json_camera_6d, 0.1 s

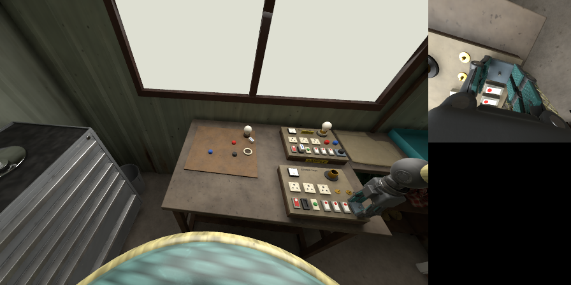R 572 251 621, 1 71 71, -10 71 -70, 44. Base. Camera 691, 0 -71 -71
{"arm": {"position": [0.572, 0.251, 0.621], "rotation": [0.995, 0.068, -0.075, -0.101, 0.706, -0.701], "gripper": 0.044}, "base": [0.000, 0.000, 0.000]}

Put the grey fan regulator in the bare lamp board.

{"arm": {"position": [0.571, 0.261, 0.631], "rotation": [0.995, 0.071, -0.074, -0.103, 0.706, -0.700], "gripper": 0.032}, "base": [0.000, 0.000, 0.000]}
